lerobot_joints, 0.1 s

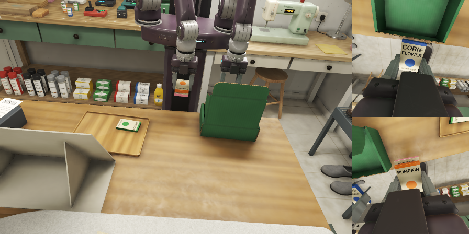R joints -30 32 21 97 1 30 30, 408 11 957, 0 1 -100, -1 -100 -1, 54. L joints 2 20 25 119 -1 16 -2, 360 202 955, 0 0 -100, -1 -100 0, 53. Torso joints 770. Base. Camera 1259 24 1473, -78 -3 -62, -9 99 7
{"right_j1.pos": -29.7, "right_j2.pos": 31.8, "right_j3.pos": 21.0, "right_j4.pos": 96.7, "right_j5.pos": 0.6, "right_j6.pos": 30.2, "right_j7.pos": 29.7, "right_grip.pos": 57, "left_j1.pos": 2.2, "left_j2.pos": 20.4, "left_j3.pos": 24.7, "left_j4.pos": 119.2, "left_j5.pos": -0.8, "left_j6.pos": 15.6, "left_j7.pos": -2.0, "left_grip.pos": 57, "t1.pos": 769.8, "forward.pos": 0.0, "left.pos": 0.0, "turn_left.pos": 0.0}

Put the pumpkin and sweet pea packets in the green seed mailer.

{"right_j1.pos": -29.7, "right_j2.pos": 31.8, "right_j3.pos": 20.9, "right_j4.pos": 96.6, "right_j5.pos": 0.6, "right_j6.pos": 30.2, "right_j7.pos": 29.6, "right_grip.pos": 47, "left_j1.pos": 2.1, "left_j2.pos": 20.4, "left_j3.pos": 24.6, "left_j4.pos": 119.2, "left_j5.pos": -0.8, "left_j6.pos": 15.6, "left_j7.pos": -2.0, "left_grip.pos": 47, "t1.pos": 769.8, "forward.pos": -2.5, "left.pos": 5.8, "turn_left.pos": -0.1}
